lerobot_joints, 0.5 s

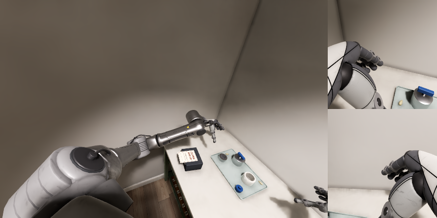R joints 5 54 -26 121 10 -52 110, 609 -338 196, 45 53 -72, 76 -65 0, 104, tips 9 -10 133, 25 112 135, 7 113 135, -11 113 131. L joints 34 26 -33 97 37 -54 56, 721 51 202, 3 -63 -77, -100 4 -7, 104, tips 9 10 133, 25 -112 135, 6 -113 135, -11 -113 131. Torso joints 896. Base. Camera 126 50 751, 65 48 -59, 59 -80 0
{"right_j1.pos": 4.5, "right_j2.pos": 54.5, "right_j3.pos": -25.7, "right_j4.pos": 120.7, "right_j5.pos": 9.7, "right_j6.pos": -52.0, "right_j7.pos": 110.0, "right_grip.pos": 100, "right_thumb_x.pos": 8.8, "right_thumb_y.pos": -10.0, "right_thumb_z.pos": 133.1, "right_index_x.pos": 24.9, "right_index_y.pos": 112.3, "right_index_z.pos": 134.9, "right_middle_x.pos": 6.5, "right_middle_y.pos": 112.7, "right_middle_z.pos": 135.3, "right_ring_x.pos": -11.4, "right_ring_y.pos": 113.1, "right_ring_z.pos": 131.3, "left_j1.pos": 34.4, "left_j2.pos": 25.5, "left_j3.pos": -32.5, "left_j4.pos": 97.1, "left_j5.pos": 37.2, "left_j6.pos": -54.2, "left_j7.pos": 56.0, "left_grip.pos": 100, "left_thumb_x.pos": 8.8, "left_thumb_y.pos": 9.9, "left_thumb_z.pos": 133.1, "left_index_x.pos": 24.7, "left_index_y.pos": -112.2, "left_index_z.pos": 134.6, "left_middle_x.pos": 6.4, "left_middle_y.pos": -112.8, "left_middle_z.pos": 135.3, "left_ring_x.pos": -11.4, "left_ring_y.pos": -113.2, "left_ring_z.pos": 131.3, "t1.pos": 896.5, "forward.pos": 0.0, "left.pos": 0.0, "turn_left.pos": 0.0}

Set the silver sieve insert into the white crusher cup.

{"right_j1.pos": 4.5, "right_j2.pos": 54.4, "right_j3.pos": -25.7, "right_j4.pos": 120.7, "right_j5.pos": 9.7, "right_j6.pos": -51.9, "right_j7.pos": 110.0, "right_grip.pos": 100, "right_thumb_x.pos": 8.8, "right_thumb_y.pos": -9.9, "right_thumb_z.pos": 133.1, "right_index_x.pos": 24.9, "right_index_y.pos": 112.2, "right_index_z.pos": 134.9, "right_middle_x.pos": 6.5, "right_middle_y.pos": 112.7, "right_middle_z.pos": 135.4, "right_ring_x.pos": -11.4, "right_ring_y.pos": 113.0, "right_ring_z.pos": 131.4, "left_j1.pos": 35.7, "left_j2.pos": 25.8, "left_j3.pos": -33.7, "left_j4.pos": 96.4, "left_j5.pos": 39.7, "left_j6.pos": -55.8, "left_j7.pos": 58.6, "left_grip.pos": 100, "left_thumb_x.pos": 8.4, "left_thumb_y.pos": 9.6, "left_thumb_z.pos": 133.2, "left_index_x.pos": 24.8, "left_index_y.pos": -113.0, "left_index_z.pos": 134.8, "left_middle_x.pos": 6.5, "left_middle_y.pos": -112.5, "left_middle_z.pos": 135.3, "left_ring_x.pos": -11.4, "left_ring_y.pos": -113.1, "left_ring_z.pos": 131.3, "t1.pos": 896.8, "forward.pos": 0.1, "left.pos": 0.1, "turn_left.pos": 0.0}
